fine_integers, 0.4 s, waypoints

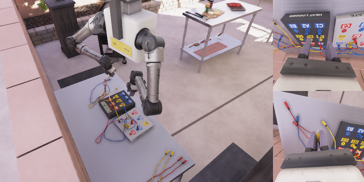R 39 -218 174, -31 -5 -95, -13 99 -2, 11. L 69 47 151, 25 -16 -95, 45 89 -4, 44. Base. Camera 768 846 1163, -50 -53 -68, -71 70 -2
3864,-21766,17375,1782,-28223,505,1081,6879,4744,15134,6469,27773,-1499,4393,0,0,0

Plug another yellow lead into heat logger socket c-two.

8206,-14864,17475,1720,-32678,79,25,11036,18389,17276,5990,31611,-1055,4391,6,-3,-4
